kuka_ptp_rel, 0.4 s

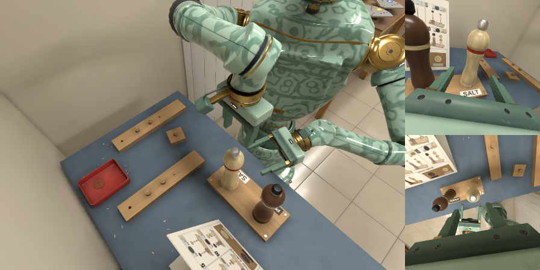R joints 132 13 -98 64 -108 129 35, 546 -79 1166, -1 0 -100, -49 -87 0, 60. L joints 57 38 -68 130 19 -49 -116, 487 -16 980, 65 -73 -21, -75 -66 0, 80. Torso joints 263. Base. Camera 863 -25 1605, -52 -24 -82, -38 92 -2

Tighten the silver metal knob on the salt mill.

END
